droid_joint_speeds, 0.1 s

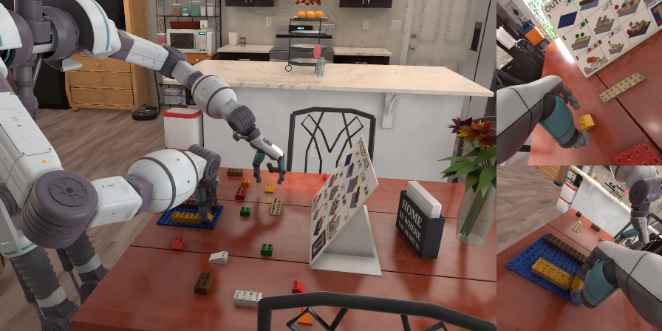R joints 62 24 -85 103 68 -52 -24, 457 161 817, -1 1 -100, -11 99 1, 13, tips 22 35 153, 23 81 154, 9 55 79. L joints 37 73 -54 105 34 -43 56, 595 469 825, 0 0 -100, -99 -11 0, 37, tips 21 -18 153, 22 -97 155, 9 -54 93. Torso joints 550. Base. Camera 905 -961 1452, -25 90 -36, 96 27 1

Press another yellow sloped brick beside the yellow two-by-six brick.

[-0.02, 0.02, -0.02, 0.06, -0.12, 0.01, 0.06, 1.00, 0.000, 0.000, 0.000, 0.000, 0.000, 0.000, 0.000, 0.000, 0.000, -0.02, -0.05, -0.01, -0.05, -0.05, 0.03, 0.01, 0.70, -0.001, -0.014, 0.000, 0.000, 0.021, 0.000, 0.000, 0.000, 0.000, 0.000, 0.000, 0.000, 0.00]
